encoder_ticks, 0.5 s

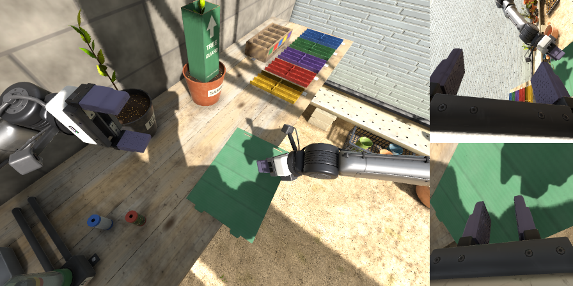R joints 102 57 -123 124 67 -30 60, 471 -185 63, 36 51 -78, 37 -85 -38, 35. L joints 76 57 -63 115 -15 51 -158, 419 128 353, -26 -97 0, 0 0 -100, 94. Torso joints 293. Base. Head -3 57. Camera 230 -4 579, 54 -3 -84, -5 -100 0
3204,2699,646,3463,2809,1706,2731,35,2912,2701,1330,3356,1882,2632,246,94,293,0,0,2048,2014,2696

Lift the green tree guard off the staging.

3110,2868,700,3426,3274,1861,2298,35,2913,2701,1330,3356,1882,2632,247,94,292,0,0,2048,2013,2696
